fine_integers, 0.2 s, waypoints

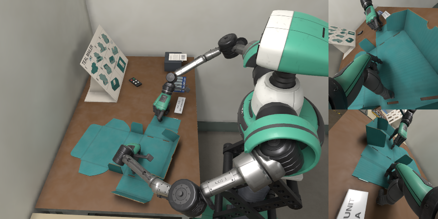R 457 -245 -1, 3 11 -99, 29 95 11, 26, tips 16 18 106, 17 76 107, 6 44 74, -10 40 66, -22 39 60. L 521 53 14, 1 -2 -100, -7 100 -2, 68, tips 15 12 122, 15 -99 125, 6 -44 75, -10 -40 66, -21 -39 60. Base. Camera 238 693 1028, 16 -69 -71, -98 -20 -2
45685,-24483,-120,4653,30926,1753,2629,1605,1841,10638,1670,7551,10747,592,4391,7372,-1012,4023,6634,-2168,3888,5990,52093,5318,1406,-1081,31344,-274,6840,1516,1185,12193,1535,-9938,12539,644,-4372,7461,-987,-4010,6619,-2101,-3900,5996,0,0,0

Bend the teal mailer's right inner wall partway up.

45961,-23244,-301,4658,30949,1793,2628,1702,1828,10677,1673,7541,10743,590,4391,7381,-1019,4031,6548,-2144,3889,6000,51924,5491,342,-1055,31420,-151,5336,1506,770,12262,1604,-9199,12654,646,-4372,7470,-994,-4016,6539,-2073,-3902,6004,1,7,1
